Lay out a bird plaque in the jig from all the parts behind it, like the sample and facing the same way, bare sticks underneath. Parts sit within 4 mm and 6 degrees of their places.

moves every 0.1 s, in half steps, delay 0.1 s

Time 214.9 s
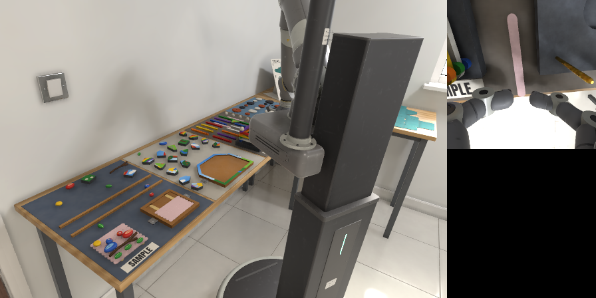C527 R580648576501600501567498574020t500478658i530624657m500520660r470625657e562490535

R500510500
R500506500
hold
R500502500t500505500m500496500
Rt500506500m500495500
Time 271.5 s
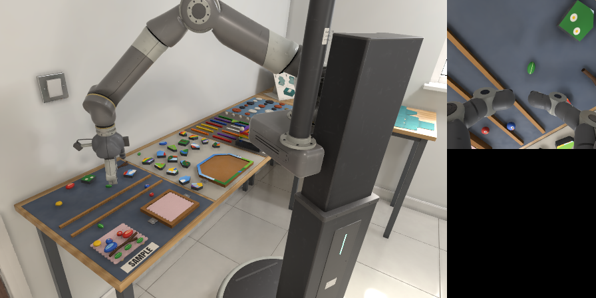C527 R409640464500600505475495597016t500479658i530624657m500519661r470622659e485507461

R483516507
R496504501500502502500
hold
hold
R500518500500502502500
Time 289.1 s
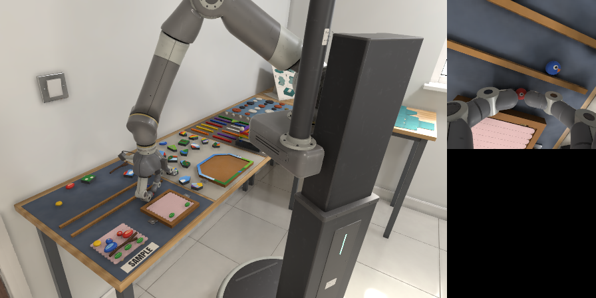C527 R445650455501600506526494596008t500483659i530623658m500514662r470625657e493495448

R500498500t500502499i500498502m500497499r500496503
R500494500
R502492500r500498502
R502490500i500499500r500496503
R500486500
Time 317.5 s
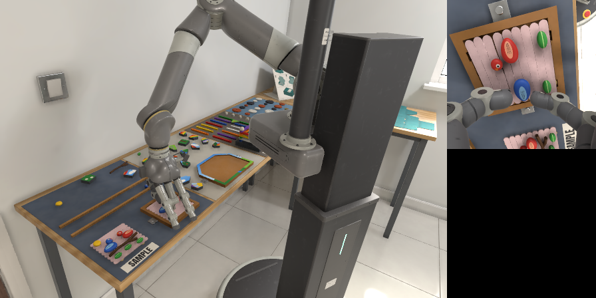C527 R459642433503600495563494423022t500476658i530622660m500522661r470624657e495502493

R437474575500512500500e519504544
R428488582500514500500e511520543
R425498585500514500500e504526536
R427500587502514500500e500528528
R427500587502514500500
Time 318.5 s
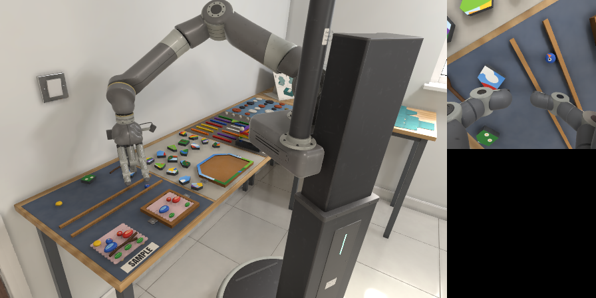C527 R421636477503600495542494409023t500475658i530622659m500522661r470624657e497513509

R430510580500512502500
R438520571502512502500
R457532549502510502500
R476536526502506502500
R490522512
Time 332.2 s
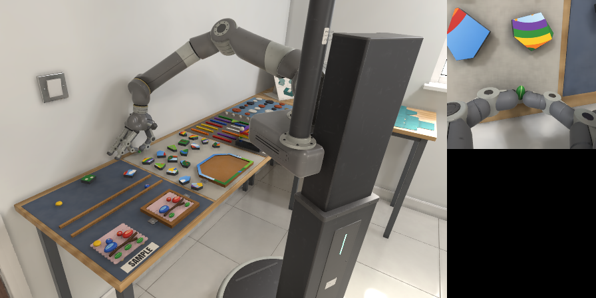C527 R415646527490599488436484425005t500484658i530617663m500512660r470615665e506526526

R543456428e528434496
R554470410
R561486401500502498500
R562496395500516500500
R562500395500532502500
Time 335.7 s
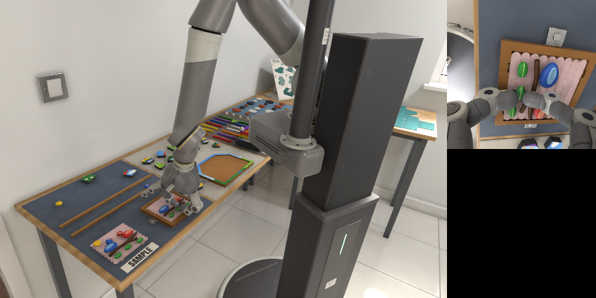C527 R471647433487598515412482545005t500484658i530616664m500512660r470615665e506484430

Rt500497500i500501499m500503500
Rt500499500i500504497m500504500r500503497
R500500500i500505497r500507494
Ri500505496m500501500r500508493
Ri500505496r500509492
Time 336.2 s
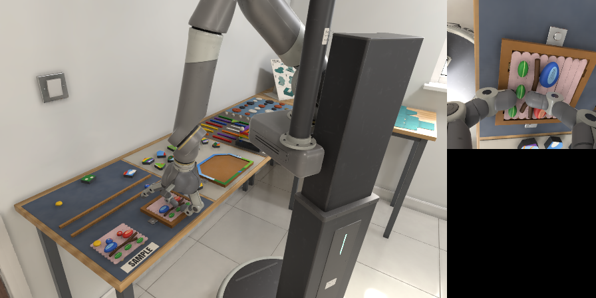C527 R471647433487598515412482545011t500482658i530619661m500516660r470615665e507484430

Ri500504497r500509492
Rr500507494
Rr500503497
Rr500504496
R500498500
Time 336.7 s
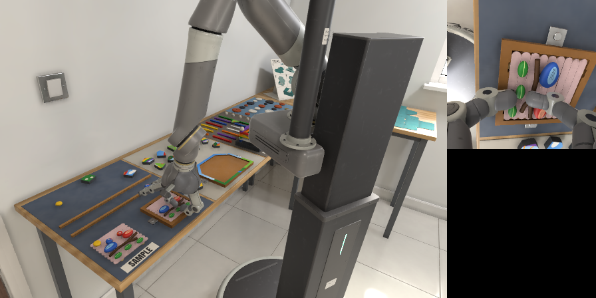C527 R471647433487598515412482545011t500482658i530625657m500516660r470622660e506484430

R500488500500508500500
R496474503500518498500t500498500m500502500
R484466515500534498500t500494500m500506500
R470466529502552498500
R458474539502564498500
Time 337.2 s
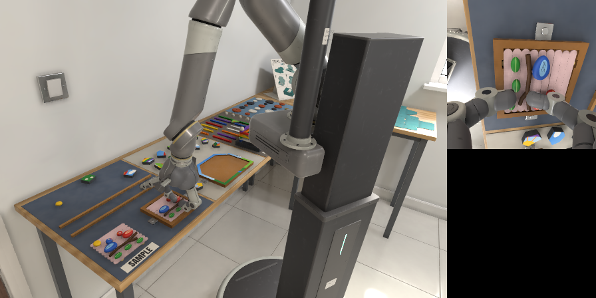C527 R471643434490598517417482553012t500481658i530624657m500516660r470620661e507481436

R451484548501570496500
R449494551501570496500
R448498553501570496500
R448500553499572496500
R448500553499572496500
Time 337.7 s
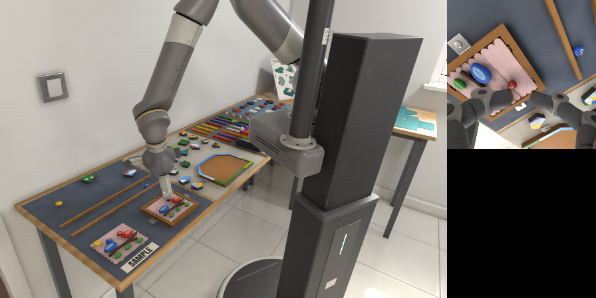C527 R459638446505598520465483592022t500476658i530624657m500521660r470620661e500485448

R450502555499570496500
R450504553497570496500
R451508550498566498500
R455512548498562498500
R467518536498552498500e477538534
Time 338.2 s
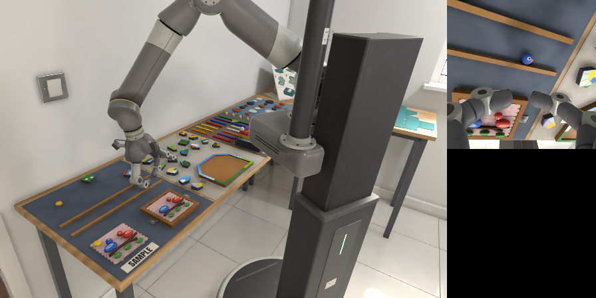C527 R443639462521597508538484591022t500476658i530624657m500521661r470620661e492495459

R481522523500538500500e484530527
R492516511500522500500e490518514
hold
hold
hold
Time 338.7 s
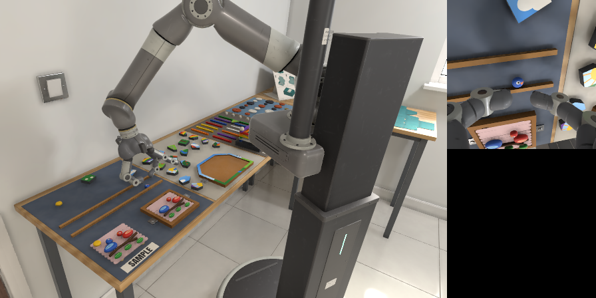C527 R438643467524597500564484575022t500476658i530624657m500521661r470620661e487502464

R502518500495490505500
R502534500491482508500
R502532502495488505500
R502520500
R500512498
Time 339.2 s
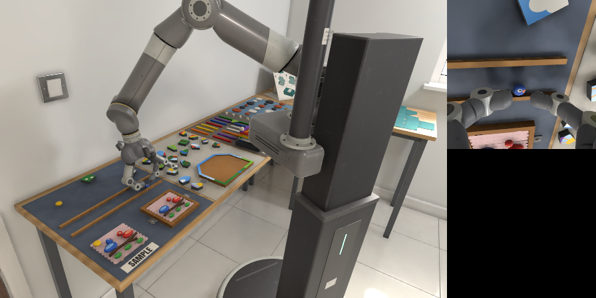C527 R438648467520598498558489581022t500476658i530624657m500521661r470620661e487504467

R500508500
hold
hold
Rt500505500m500495499
Rt500506500
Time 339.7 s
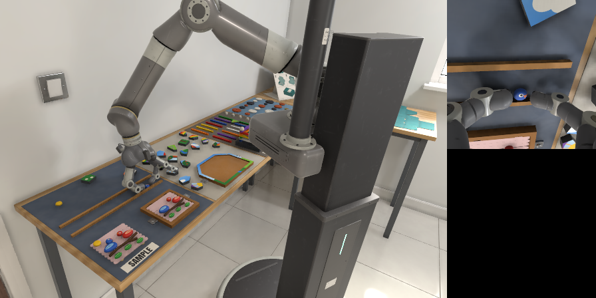C527 R438650467520598498558490581022t500476658i530624657m500521660r470620661e486505467

Rm500495500
Rt500504500m500495500
Rt500503500m500495500
Rt500503500m500495500
Rt500499499i500498501m500498498r500503497
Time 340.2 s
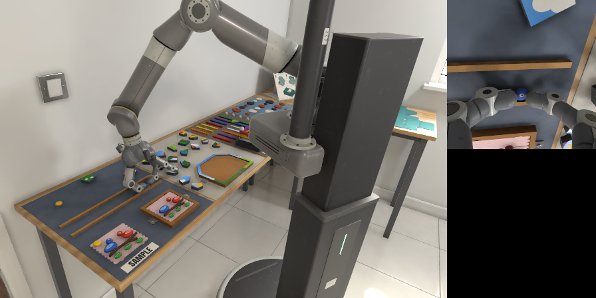C527 R438650467520598498558490581010t500482658i530624657m500516661r470620661e486505467

Ri500496503m500498498r500501499
Ri500495504
Rt500501499i500495504m500498499r500501499
R500498500i500496504r500501499
R500494500i500496503
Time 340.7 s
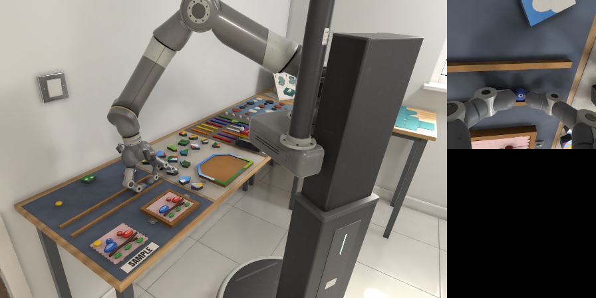C527 R438650467520598498558490581011t500481658i530619661m500515660r470618663e486505467

R500492500
R502488500i500499500
R502486500i500499500
R500490500
hold
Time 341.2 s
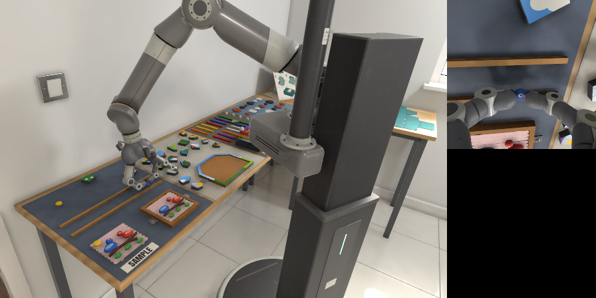C527 R438647467520598498558490581011t500481658i530615664m500515660r470616664e487503467

hold
hold
R505486495500504500500
R510472486500510500500
R523468464502516500500
R537474443502520500500
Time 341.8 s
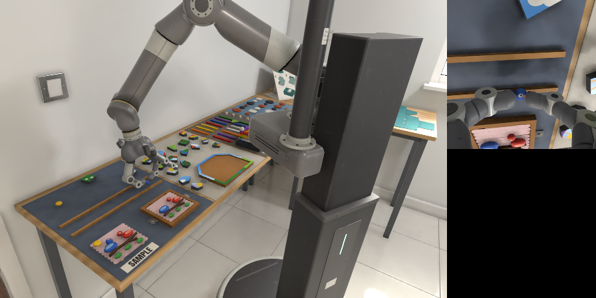C527 R439645466520598498560490579011t500481658i530614664m500515660r470616664e488500466

R547484426502524500500
R554494418502526500500
R552502421502526498500
R545506430502524498500
R534514448502518498500
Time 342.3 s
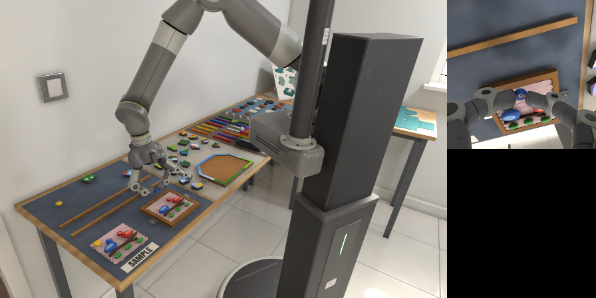C527 R452641446519598495578488562011t500481658i530615664m500515660r470616664e494491454

R523516464500512500500
R511512482500506500500
hold
hold
hold
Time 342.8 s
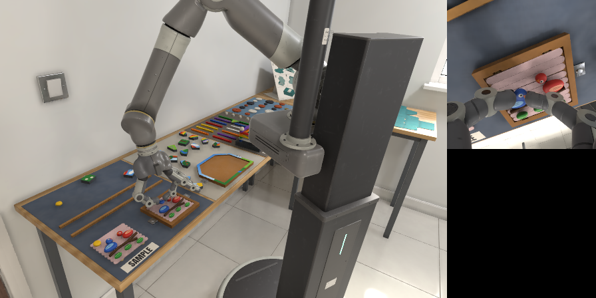C527 R457644437519598494584487553011t500481658i530614664m500515660r470616664e495491449

R502508500498502500500
R502518500
R500516500e491512508
R500510500i500501500m500499500r500502498e495508507
Rt500501500i500501500r500501499e496504503
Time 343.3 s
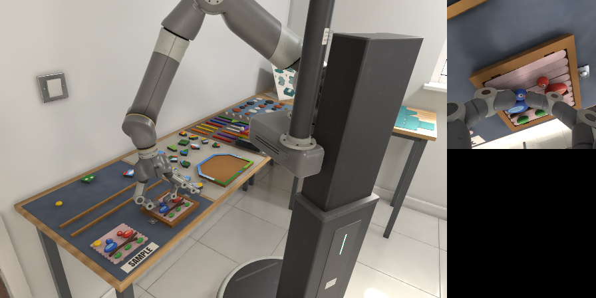C527 R457646437519598493584487553011t500481658i530615664m500515660r470616664e493493450

Rt500499500i500499500m500501500r500501500
Rt500497500i500499500m500502500
Rm500503500
Rt500499500i500505497m500503500r500505496
Ri500506496r500507495
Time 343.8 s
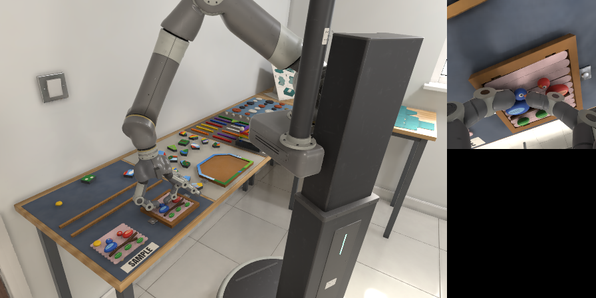C527 R457647437519598493584487553014t500479658i530614664m500516660r470616665e493494450

Ri500506495r500507494
Ri500505496m500501500
Ri500505496r500503497
Rr500505496
hold
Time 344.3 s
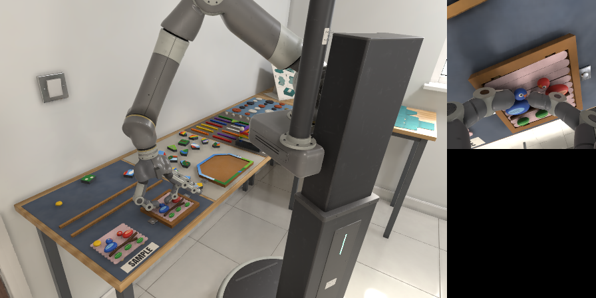C527 R457647437519598493584487553016t500479658i530623658m500519660r470620661e493494450

hold
R496476501502496502500r500501499
R484454501505490503500t500496500m500504500
R451448498509484507500
R416456497514476510500
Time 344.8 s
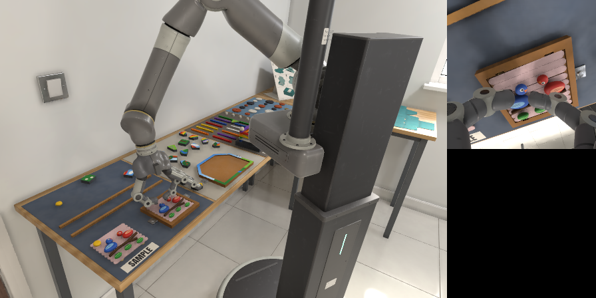C527 R456642437518598495582488556017t500479658i530625657m500519660r470625657e496490449

R391472499514472512500
R381488501512472512500
R377498502512472514500
R376500500513472516500
R376500500513470516500
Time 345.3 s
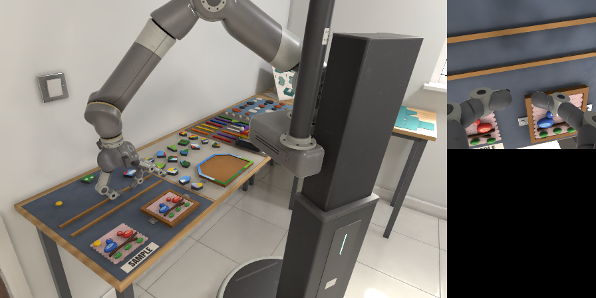C527 R430635438508599509569488571024t500475658i530625657m500523660r470625657e492498440

R377502502511470518500
R377502502509472521500e469562499
R379502501507472519500
R383510503507472519500
R391522503507474519500
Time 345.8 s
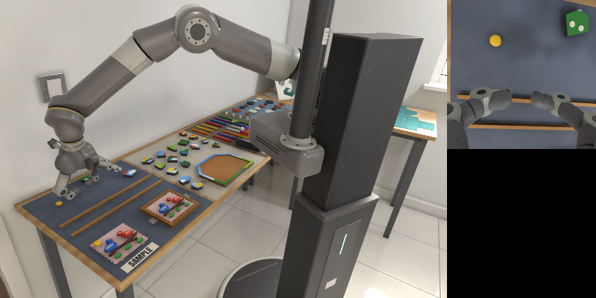C527 R392635438487597519546489588024t500475658i530625657m500523660r470625657e483516438

R423534502505478517500
R458540503502484514500
R482528501
R494510499499498504500
hold
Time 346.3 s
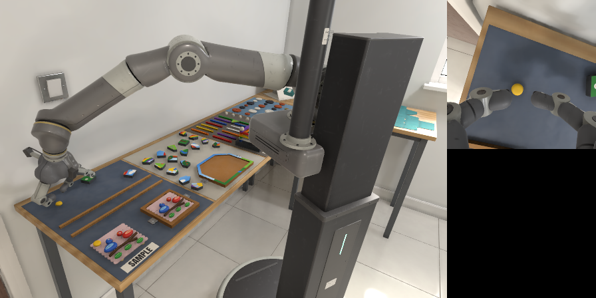C527 R373643438473594520532489594024t500475658i530625657m500523660r470625657e479532439

hold
hold
hold
R502518500
R502534500
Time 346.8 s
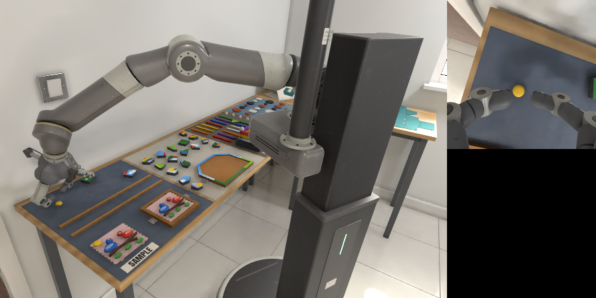C527 R373643438472594519532490594024t500475658i530625657m500523660r470625657e479532439

R502532500
R500522502
R500512502
R502508500
R500504500
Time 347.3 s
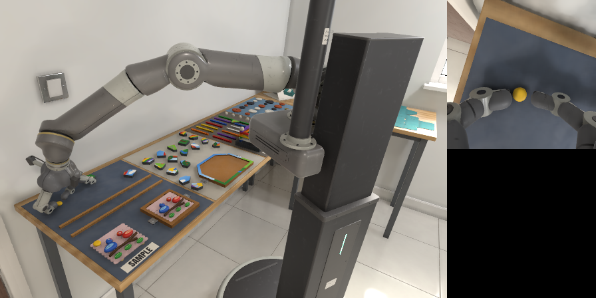C527 R373650438472594519532490594024t500475658i530625657m500523660r470625657e478537439

hold
hold
Rt500505501m500496500
R502502500502498500500t500506501m500495500
Rm500495500
R500502500500500500500t500504500m500495500
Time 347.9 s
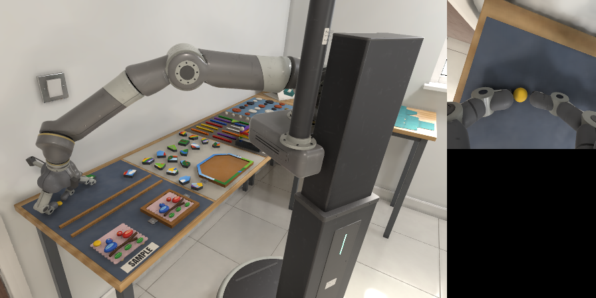C527 R373650438472594519531490595018t500478658i530625657m500520660r470625657e478537439

Rt500503500m500495500
R500500502m500495500
Rt500498500m500498499
Rt500499499i500496504m500498498r500497503
Ri500494505r500495504
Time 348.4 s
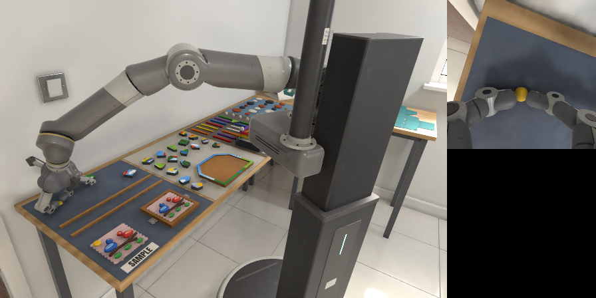C527 R373650438472594519531490595011t500481658i530625657m500516661r470625657e478537439

Rt500501500i500494505m500498499
R500498500
R500494500i500497502r500496503
R500492500
R500488500
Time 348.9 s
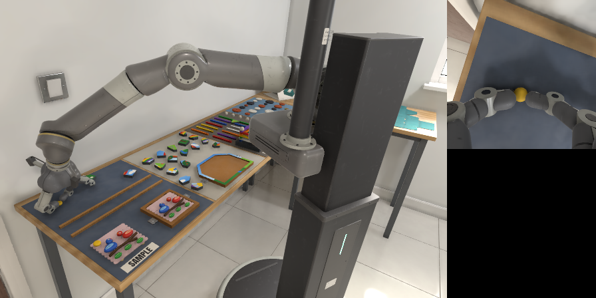C527 R373650438472594519531490595011t500481658i530618662m500515660r470619661e478537439

R502486500
R502490500t500502499i500499501r500499501
R500496500
hold
hold
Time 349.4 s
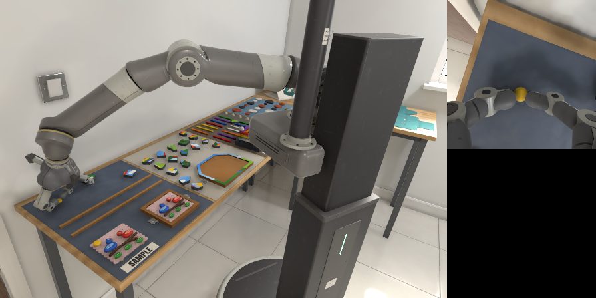C527 R373648438472594519531490595011t500481658i530616664m500515660r470616664e478535439

R506480501
R518462499500500498500
R544452497497500496500
R574458496497502494500
R597470497497502494500
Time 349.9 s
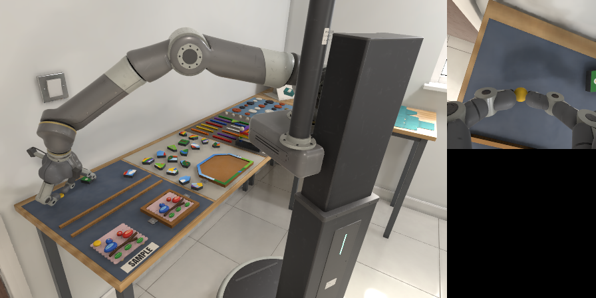C527 R376642438473594519531490595011t500481658i530615664m500515660r470616664e480524438

R609486497495500493500
R615494496495500493500
R615498496497502492500
R614500494497502492500e537440502
R615500496496502490500
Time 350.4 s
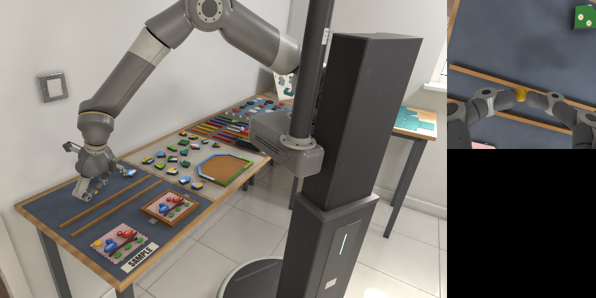C527 R405637437477596515531492595011t500481658i530615664m500515660r470616664e492499437

R615500498496500490500
R613502496495500493500
R609510495495500493500
R597520497497502492500
R566530497
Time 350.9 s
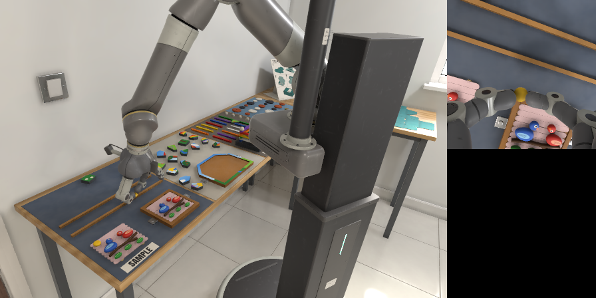C527 R439637436483598511531495595011t500481658i530615664m500515660r470616664e502486437

R536534498499500496500
R516524501
hold
R500500500500500498500
hold
